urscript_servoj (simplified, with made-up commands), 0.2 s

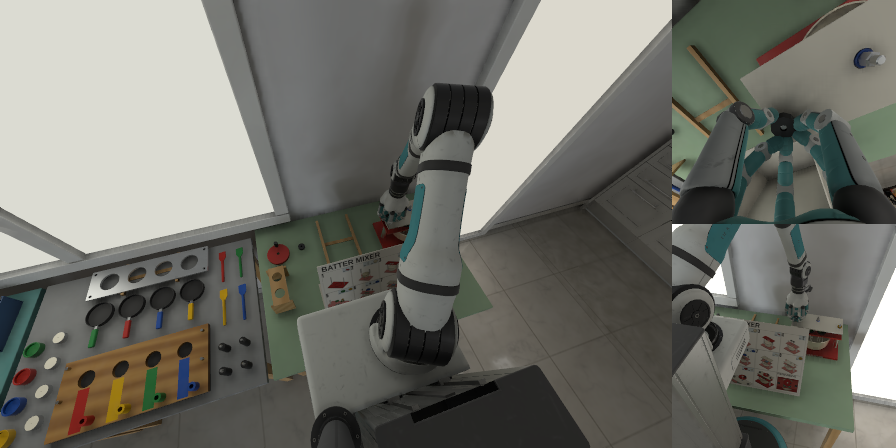R joints 25 43 108 0 30 148, 509 -212 976, -1 0 -100, -99 -11 1, 22, tips 0 -24 147, 21 3 145, 12 13 145, -7 14 145, -14 8 141. Torso joints 860. Base. Camera 8 166 1794, 54 -16 -83, -28 -96 0
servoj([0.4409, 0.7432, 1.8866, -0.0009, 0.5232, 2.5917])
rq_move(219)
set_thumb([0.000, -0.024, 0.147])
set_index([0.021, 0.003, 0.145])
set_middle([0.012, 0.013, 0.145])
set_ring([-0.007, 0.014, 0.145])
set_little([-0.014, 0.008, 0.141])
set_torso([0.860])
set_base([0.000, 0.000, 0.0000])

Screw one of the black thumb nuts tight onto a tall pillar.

servoj([0.4407, 0.7472, 1.8793, 0.0059, 0.5177, 2.8912])
rq_move(244)
set_thumb([0.000, 0.003, 0.130])
set_index([-0.010, -0.011, 0.129])
set_middle([0.009, -0.004, 0.136])
set_ring([-0.006, 0.001, 0.139])
set_little([0.007, 0.000, 0.130])
set_base([0.000, 0.000, -0.0004])
